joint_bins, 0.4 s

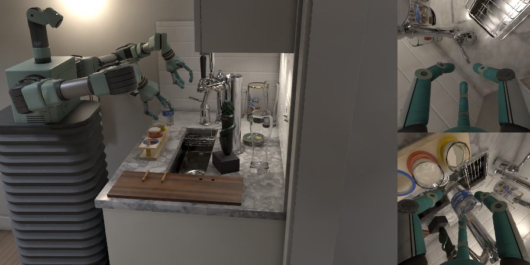R joints 103 16 -94 120 88 -87 106, 485 68 181, 52 33 -78, 67 40 62, 67, tips 0 -53 146, 32 14 153, -33 15 153. L joints 91 58 -70 107 112 -122 146, 556 374 215, 44 17 -88, -41 -84 -37, 42, tips 0 29 147, 25 -15 146, -25 -15 147. Torso joints 409. Base. Camera 681 -1472 678, -3 93 -37, 100 3 -2

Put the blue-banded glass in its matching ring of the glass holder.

144 148 121 174 136 116 169 94 128 128 128 128 128 128 128 128 128 128 128 128 128 128 128 128 76 128 128 128 128 128 128 128 128 128 128 128 128 128
